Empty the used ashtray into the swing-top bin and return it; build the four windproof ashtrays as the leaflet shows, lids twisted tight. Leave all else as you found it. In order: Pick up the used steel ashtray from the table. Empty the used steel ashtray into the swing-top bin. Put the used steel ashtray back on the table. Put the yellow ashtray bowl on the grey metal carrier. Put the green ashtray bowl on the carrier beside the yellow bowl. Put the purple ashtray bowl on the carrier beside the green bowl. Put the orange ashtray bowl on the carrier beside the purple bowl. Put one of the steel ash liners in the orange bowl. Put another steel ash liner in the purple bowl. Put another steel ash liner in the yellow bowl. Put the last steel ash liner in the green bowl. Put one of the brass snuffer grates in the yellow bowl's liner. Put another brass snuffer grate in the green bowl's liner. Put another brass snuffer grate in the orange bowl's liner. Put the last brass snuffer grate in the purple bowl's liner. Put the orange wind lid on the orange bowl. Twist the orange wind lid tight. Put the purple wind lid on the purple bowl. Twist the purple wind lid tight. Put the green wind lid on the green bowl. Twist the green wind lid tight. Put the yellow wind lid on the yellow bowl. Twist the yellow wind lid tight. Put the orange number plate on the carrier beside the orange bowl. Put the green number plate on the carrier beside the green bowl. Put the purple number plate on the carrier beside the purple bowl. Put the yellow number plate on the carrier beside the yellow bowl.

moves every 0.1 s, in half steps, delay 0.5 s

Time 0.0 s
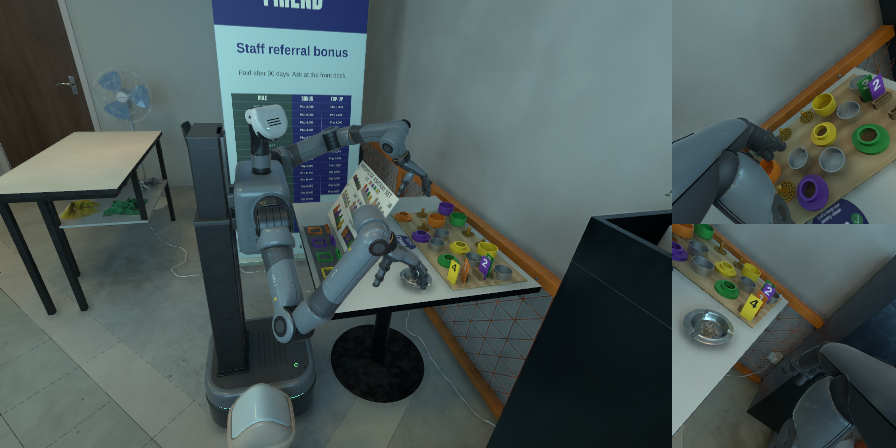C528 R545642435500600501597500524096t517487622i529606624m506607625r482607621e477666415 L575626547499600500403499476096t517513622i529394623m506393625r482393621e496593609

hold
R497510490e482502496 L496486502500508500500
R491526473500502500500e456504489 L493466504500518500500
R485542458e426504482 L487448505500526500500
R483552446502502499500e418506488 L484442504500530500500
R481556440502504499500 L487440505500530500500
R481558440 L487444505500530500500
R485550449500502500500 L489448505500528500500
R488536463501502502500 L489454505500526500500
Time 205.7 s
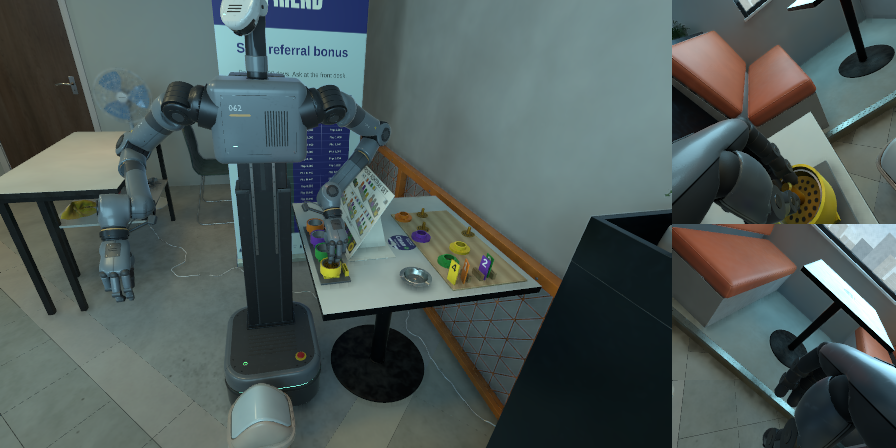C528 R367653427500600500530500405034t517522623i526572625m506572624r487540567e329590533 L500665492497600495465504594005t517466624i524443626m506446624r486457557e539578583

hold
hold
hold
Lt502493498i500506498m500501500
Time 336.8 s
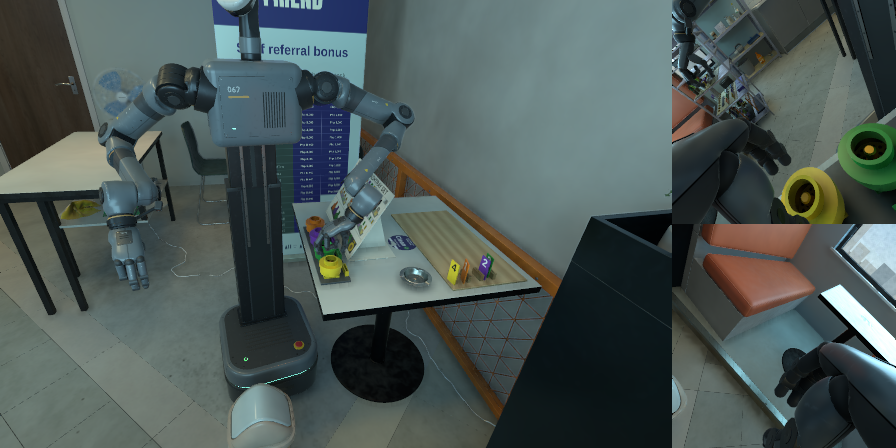C528 R378642426500600500545500411034t517522623i526572625m506572624r487540567e323578524 L501656492500600501595500531057t517490624i527417625m506417625r487460567e554559563

L575446439500472500500t500497500i500505500m500504500
L578448442500470500500t500497500
L579448444500466500500t500496499i500503499m500504499
L581448447500464500500t500499500i500501500m500501500
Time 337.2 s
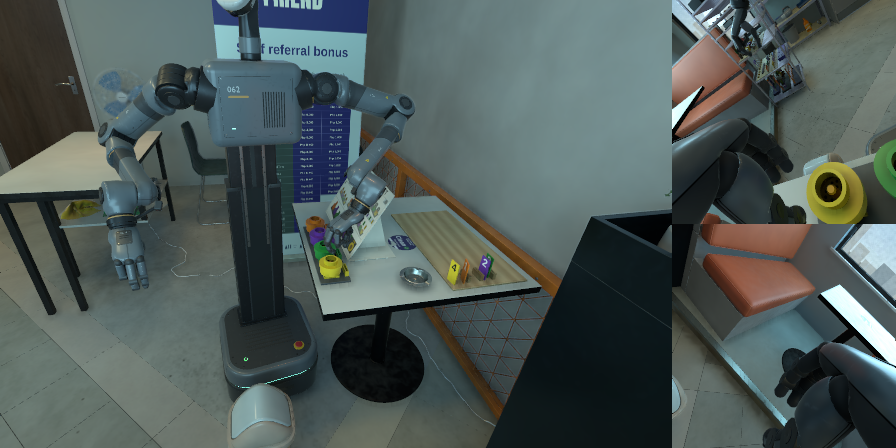C528 R378642426500600500545500411034t517522623i526572625m506572624r487540567e323578524 L507648485499600500583501555034t517479624i526428625m506429625r487460567e555553566

L582450454499464498500t500499500e504472495
L582454463499462498500e504474494
L579456471500462500500e502478499
L576460477500464500500e501480502
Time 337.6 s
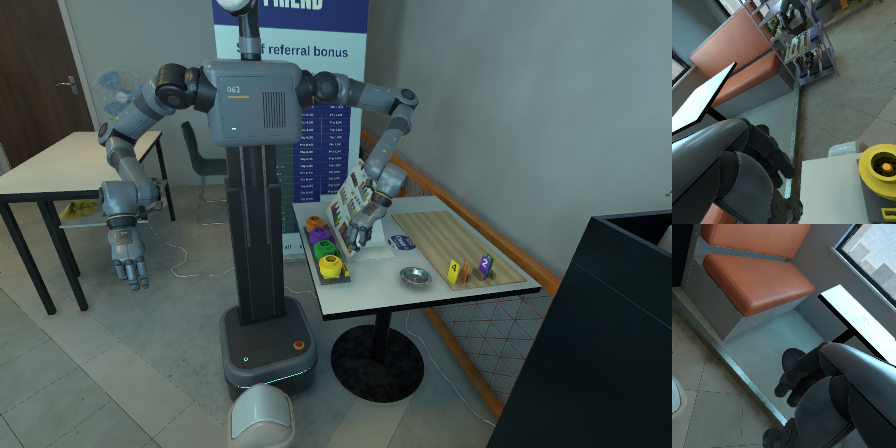C528 R378642426500600500545500411034t517522623i526572625m506572624r487540567e323578524 L523636471499600500570500571020t517472624i525436625m506436625r487460567e557548563

L574466482501464497500e500478504
L571470489502462499500
L569474494500462500500
L567478499499462498500
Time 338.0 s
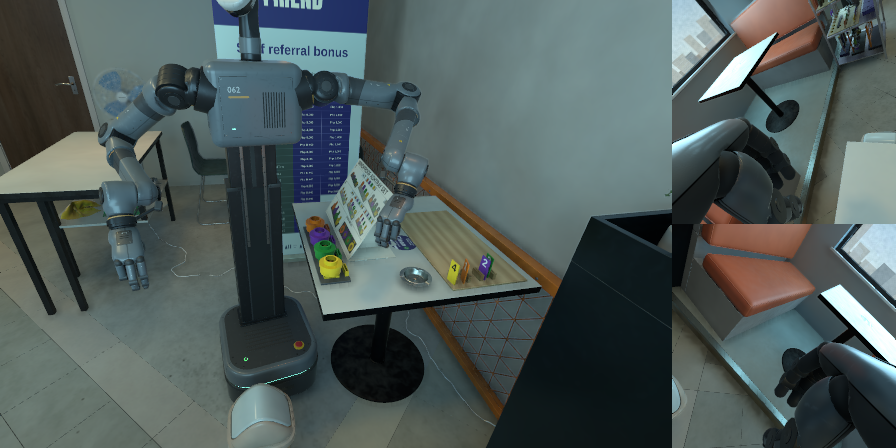C528 R378642426500600500545500411034t517522623i526572625m506572624r487540567e323578524 L540626460499600500548500588017t517470624i525436625m506437625r487460567e558542562

L564482506499462498500
L564486510500462500500
L560492512500464500500
L559498515500464500500
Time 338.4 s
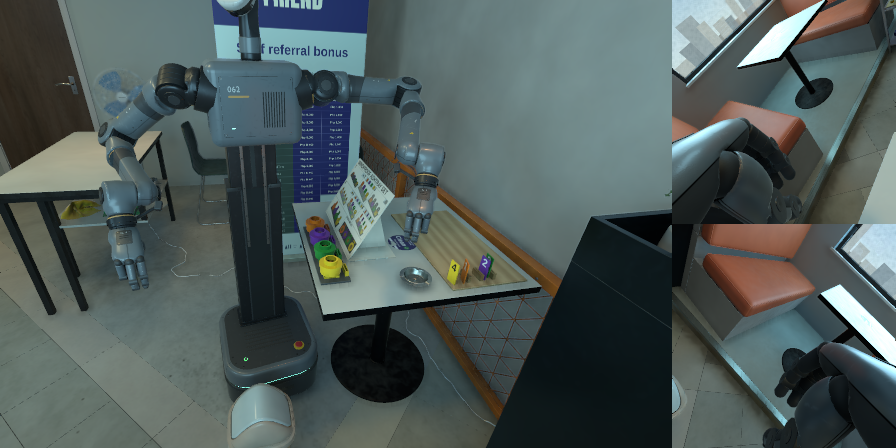C528 R378642426500600500545500411034t517522623i526572625m506572624r487540567e323578524 L557618456499600501521499598016t517470624i525436625m506437625r487460567e558538562

L557504520500462500500
L555508524499462498500
L555512528499462498500
L553516529500462500500
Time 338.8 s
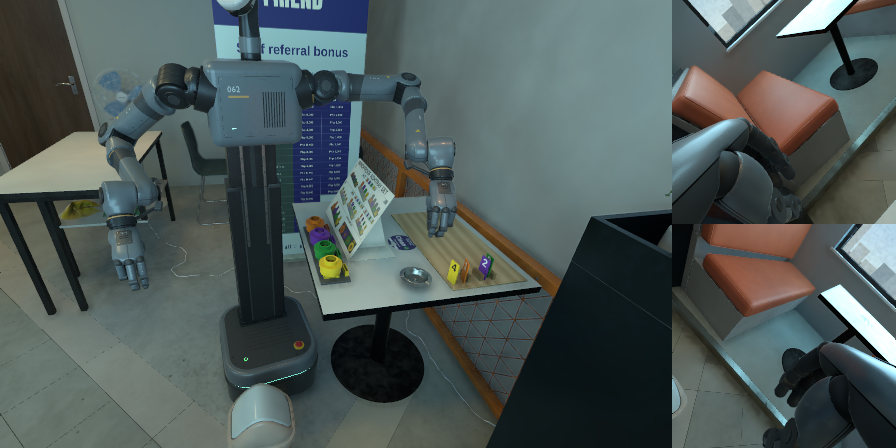C528 R378642426500600500545500411034t517522623i526572625m506572624r487540567e323578524 L571614457499600501493499600016t517470624i525436625m506437625r487460567e558535564

L551524530500462500500
L549532534502464499500
L548536536502464499500
L548540536500462500500
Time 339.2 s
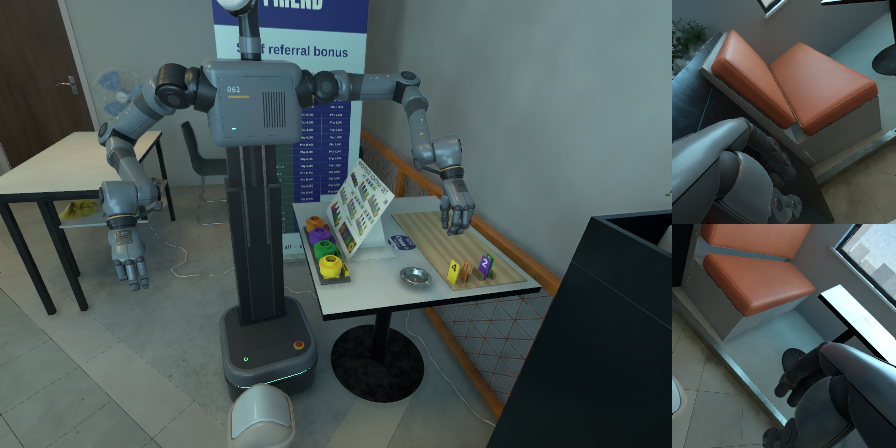C528 R378642426500600500545500411034t517522623i526572625m506572624r487540567e323578524 L582614460499600501469499595016t517470624i525436625m506437625r487460567e557534566

L547550539499462498500
L545556540499462498500
L542564539500462500500
L542570539500462500500e494552492
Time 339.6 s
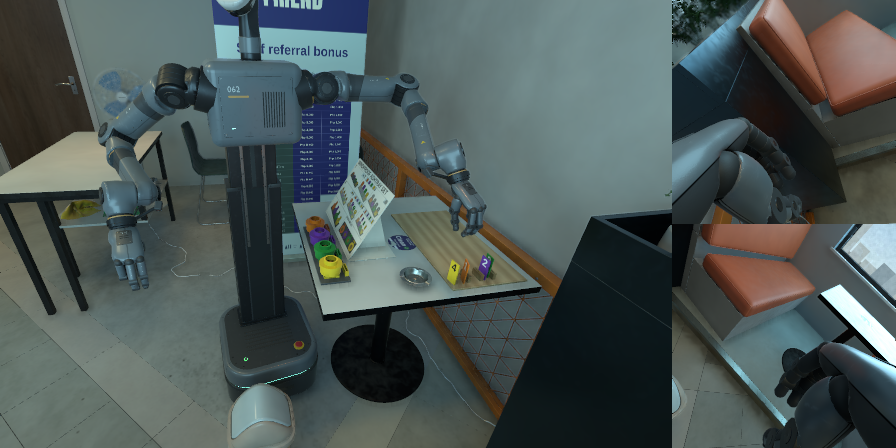C528 R378642426500600500545500411034t517522623i526572625m506572624r487540567e323578524 L593618467499600501443499582016t517470624i525436625m506437625r487460567e557537568

L540576538500464500500
L536576535501468497500
L525562527501476497500
L511530512500488500500
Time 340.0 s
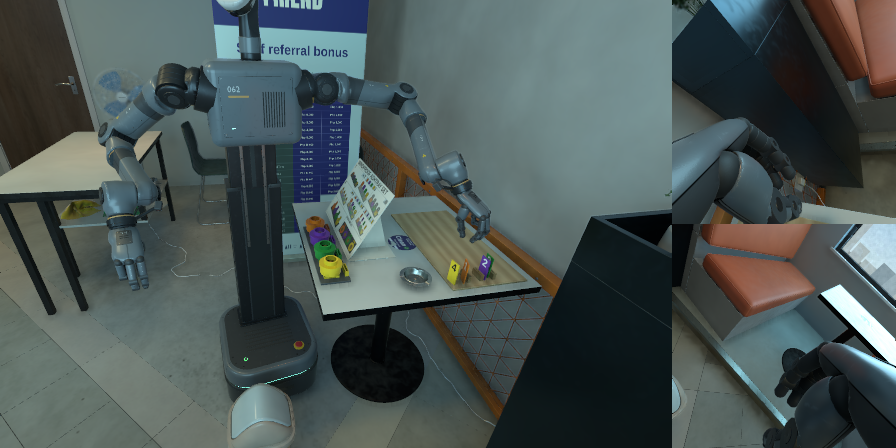C528 R378642426500600500545500411034t517522623i526572625m506572624r487540567e323578524 L605629476499600501420499560016t517470624i525436625m506437625r487460567e556545569

hold
L499498498
hold
L500504504499494498500
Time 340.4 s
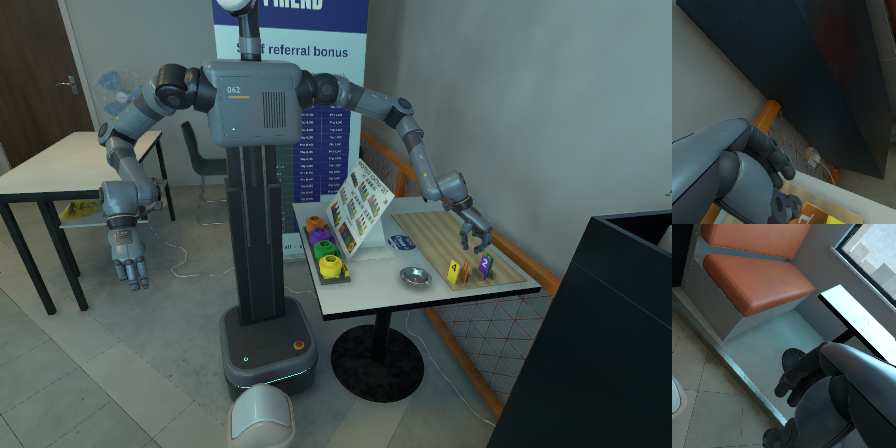C528 R378642426500600500545500411034t517522623i526572625m506572624r487540567e323578524 L613643483499600500408499539016t517470624i525436625m506437625r487460567e554558566

L500510513499480498500
L500520518500472500500
L501532515500478500500
L499540507500486500500
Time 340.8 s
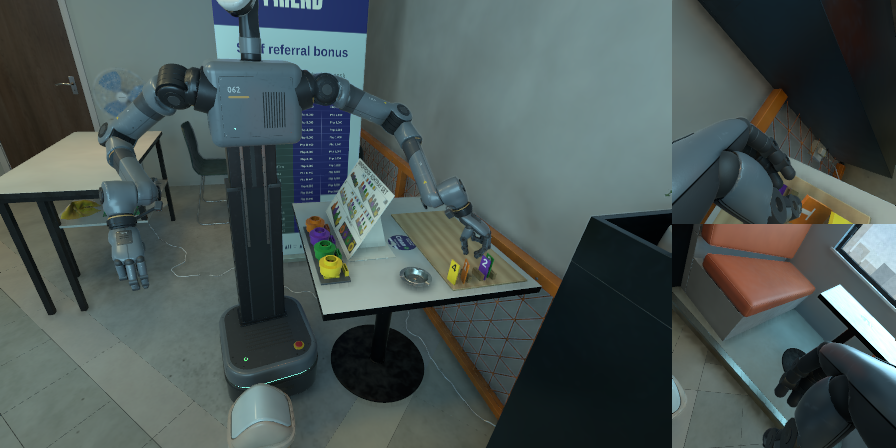C528 R378642426500600500545500411034t517522623i526572625m506572624r487540567e323578524 L615649486499600501405499532016t517470624i525436625m506437625r487460567e553561565

L501542502
L502534499t500495500i500505500m500505500
L500520500
L499508503t500495500i500505500m500506500
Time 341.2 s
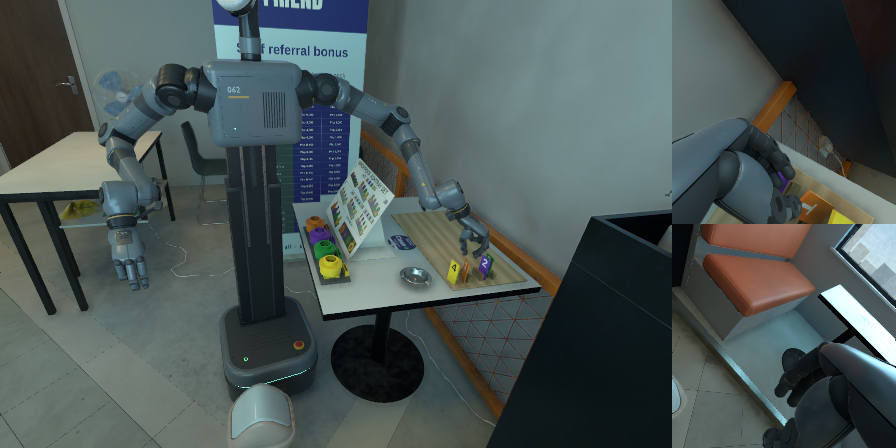C528 R378642426500600500545500411034t517522623i526572625m506572624r487540567e323578524 L615652488500600500402500520016t517470624i525436625m506437625r487460567e552564565

Lt500495500i499505500m500506500
Lt500496500i500505500m500506500
Lt500496500i499506500m500506500
Lt500498499i500501499m500501499
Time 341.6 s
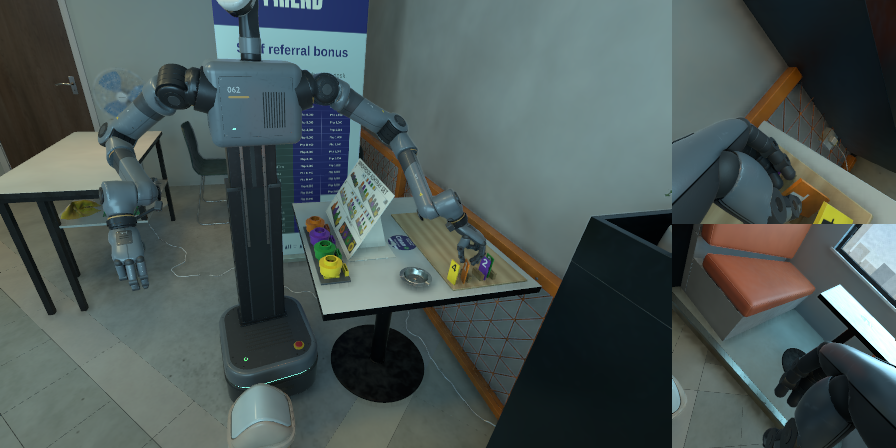C528 R378642426500600500545500411034t517522623i526572625m506572624r487540567e323578524 L615660489500600500401500514015t517469624i525437625m506437625r487460567e550570562

Lt500494498i500502499m500502498r500500499
L500502500t501489496i500503498m500503497r500500497
Lt501489496i500505498m500505497
Li500506498m500505498r500500497
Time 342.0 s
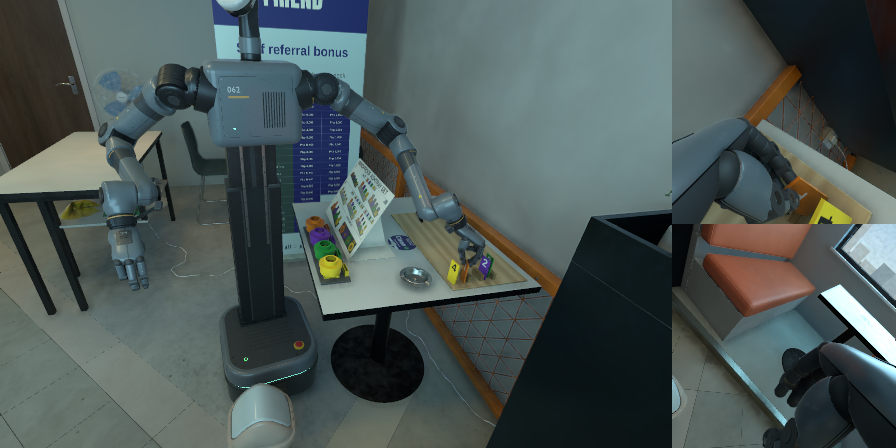C528 R378642426500600500545500411034t517522623i526572625m506572624r487540567e323578524 L615661489500600500401500514002t517463624i524444625m506445625r487460567e550571562

R500496500 L500496500r500500497
R500484500e500486500 L500484500r500500497e503480501
R500468500e500468500 L500468500r500500497e502462499
R500456500e500456500 L502452499e503454501
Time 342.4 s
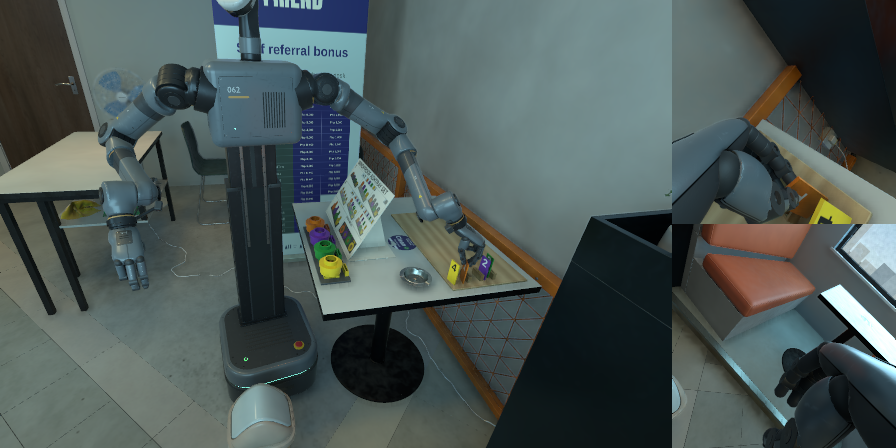C528 R378642426500600500545500411034t517522623i526572625m506572624r487540567e323578524 L615661490500600500401500514000t517462623i524444625m506446624r487460566e550571562

R498450501e497454499 L500446500r500499497e502452504
R498452501e498456501 L500450500e502454504
R500458500e500458500 L500458500e501458502
R500464500e502462499 L500466500r500499498e499462498
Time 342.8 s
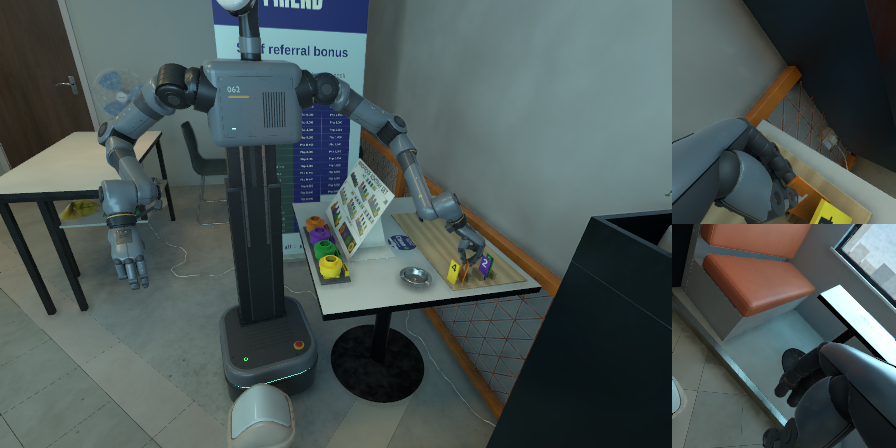C528 R378641426500600500545500411034t517522623i526572625m506572624r487540567e323577524 L615661489500600500401500514000t517461623i524445625m506446625r487460562e550569562

R500478500e504468500 L500478500e497472495
hold
R500500500
hold
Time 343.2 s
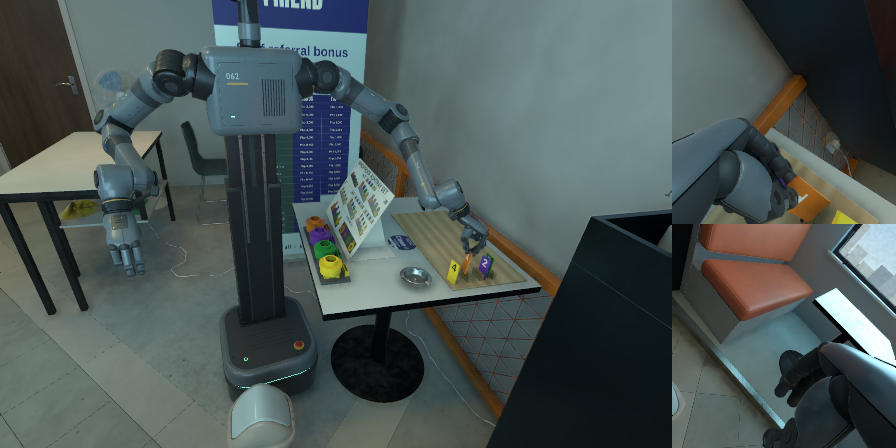C528 R378631426500600500545500411034t517522623i526572625m506572624r487540567e323567524 L615650489500600500401500514000t517461623i524445625m506446625r487459559e551559563

hold
hold
L494472501499502498500
L480446501499506498500
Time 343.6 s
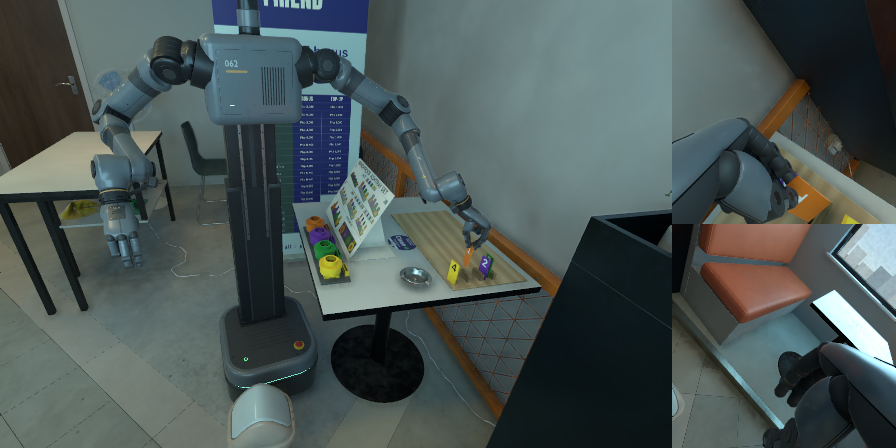C528 R378625426500600500545500411034t517522623i526572625m506572624r487540567e323561524 L616644489500600500401500514000t517461623i524445625m506446625r487458556e550553562

L459434503499514498500
L435438504500522500500
L414448504500528500500
L403460503500532500500e505430540
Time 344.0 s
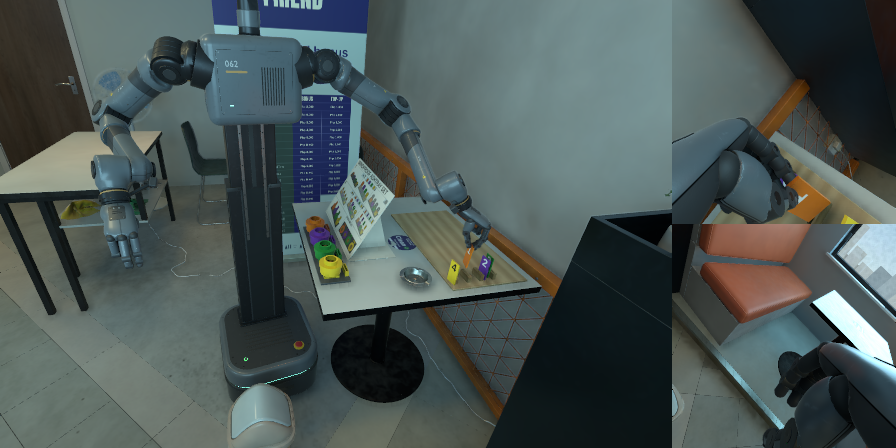C528 R378625426500600500545500411034t517522623i526572625m506572624r487540567e323561524 L615644489500600500401500514000t517461623i524445625m506446625r487458556e550553562

L397472501500534500500
L394482500500532500500
L391488502500530500500
L392492504500528500500
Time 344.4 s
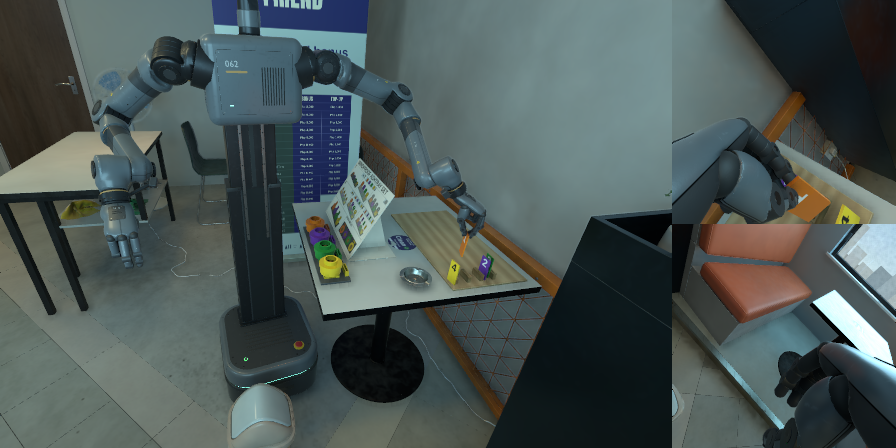C528 R378625426500600500545500411034t517522623i526572625m506572624r487540567e323561524 L607632490501600499403501524000t517461623i524445625m506446625r487458556e552543571

L393496506500524500500
L393498510500520500500e496492509
L393502514500516500500
L395504518498512501500
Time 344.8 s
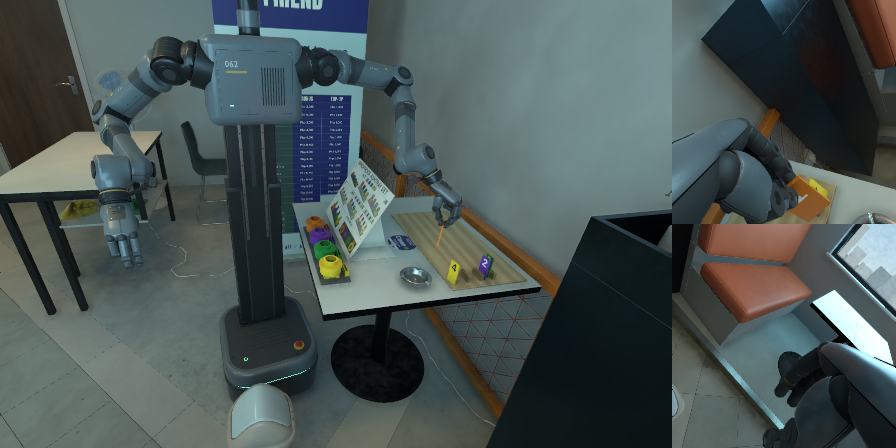C528 R378625426500600500545500411034t517522623i526572625m506572624r487540567e323561524 L588625490502600499410502543000t517461623i524445625m506446625r487458556e552530579

L396506526
L398508534500500500500
L402510546500492500500
L408514554500486500500e469546532
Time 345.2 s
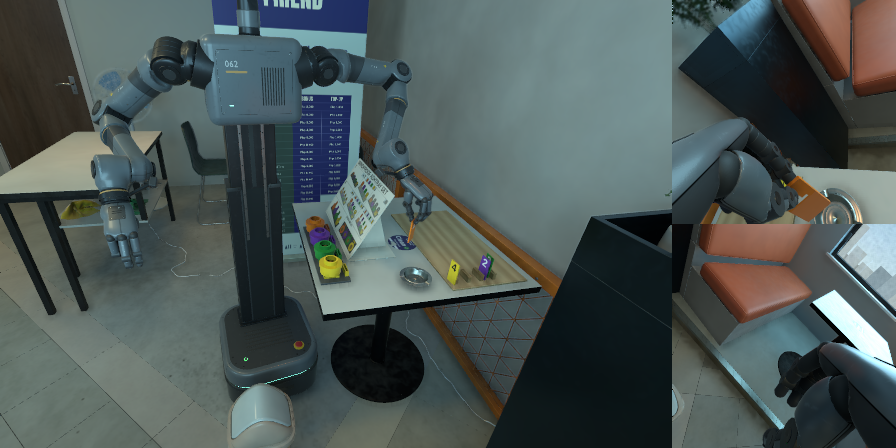C528 R378625426500600500545500411034t517522623i526572625m506572624r487540567e323561524 L562623492503600499421503561000t517461623i524445625m506446625r487458556e551527583

L416516563500480500500e463546533
L422518571500474500500e454546542
L431520580500468500500e447542545
L438522586500466500500e442532545
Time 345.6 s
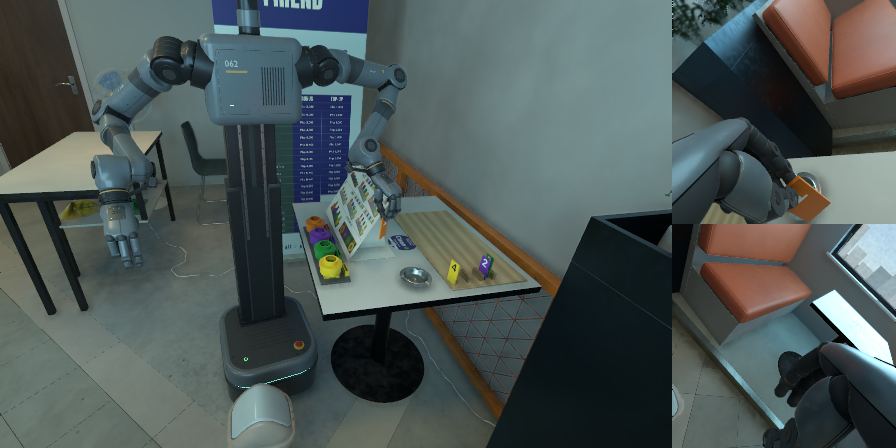C528 R378625426500600500545500411034t517522623i526572625m506572624r487540567e323561524 L539624497503600498424504565000t517461623i524445625m506446625r487458556e548533588

L445524586500466500500e443522543
L453524587500464500500e443516538
L459526586502464499500e446510539
L461526587502464499500e447504536
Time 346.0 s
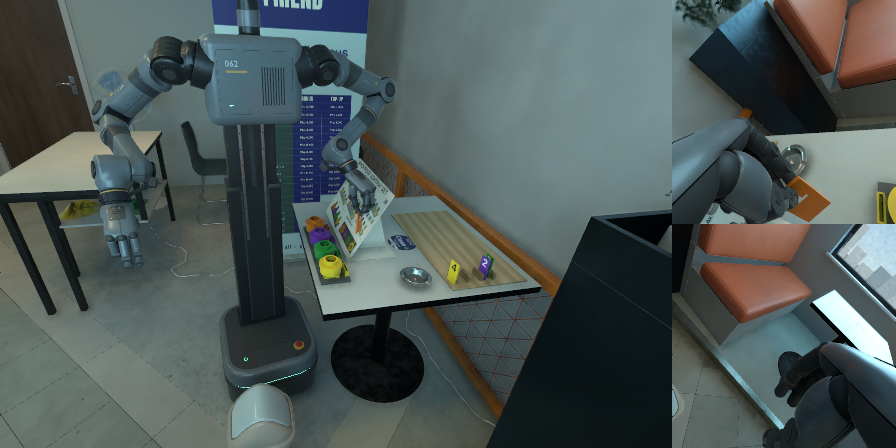C528 R378625426500600500545500411034t517522623i526572625m506572624r487540567e323561524 L522627509504600498417504556000t517461623i524445625m506446625r487458556e539543596

L466528587499464498500e449498533
L469532588499464498500e452496529
L471538589500464500500e455496525
L472540586502466499500e457498522
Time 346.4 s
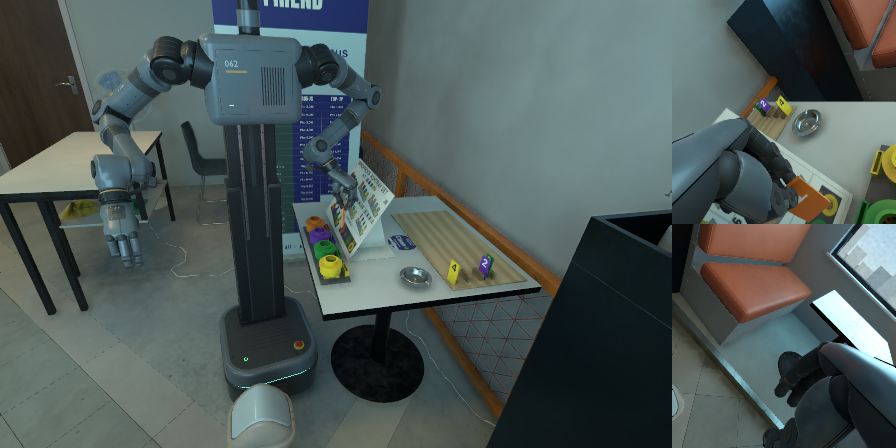C528 R378625426500600500545500411034t517522623i526572625m506572624r487540567e323561524 L508632529505600498405505529000t517461623i524445625m506446625r487458556e527548605

L478540572502472499500
L485538555500478500500
L492538538500484500500
L495536525502490499500
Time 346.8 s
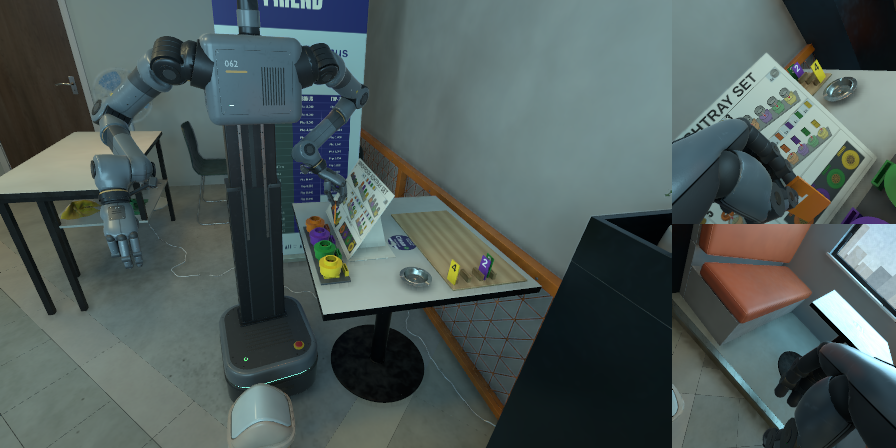C528 R378625426500600500545500411034t517522623i526572625m506572624r487540567e323561524 L501638549507600499400507502000t517461623i524445625m506446625r487458556e516548613

L497524511
L499508503
hold
hold
